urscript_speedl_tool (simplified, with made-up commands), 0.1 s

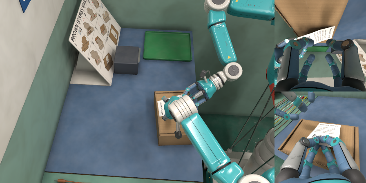R 188 927 721, -84 39 -37, 3 73 69, 0, tips 0 -7 123, 7 0 123, 0 7 124, -7 0 123. L 132 885 658, -2 79 62, -68 44 -58, 40, tips 0 26 123, 27 0 123, 0 -26 123, -26 0 123. Base. Camera 1821, 0 77 64, 100 0 0

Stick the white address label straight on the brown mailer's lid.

right: speedl(in_tool([-0.029, 0.021, 0.012, -0.49, -0.51, 0.23]), a=5)
right: rq_move(255)
right: set_thumb([0.000, 0.000, 0.000])
right: set_index([0.000, 0.000, 0.000])
right: set_middle([0.000, 0.000, 0.000])
right: set_ring([0.000, 0.000, 0.000])
left: speedl(in_tool([-0.079, -0.042, 0.147, 0.00, 0.00, 0.00]), a=5)
left: rq_move(174)
left: set_thumb([0.000, 0.000, 0.000])
left: set_index([0.000, 0.000, 0.000])
left: set_middle([0.000, 0.000, 0.000])
left: set_ring([0.000, 0.000, 0.000])
set_base([0.000, 0.000, 0.00])
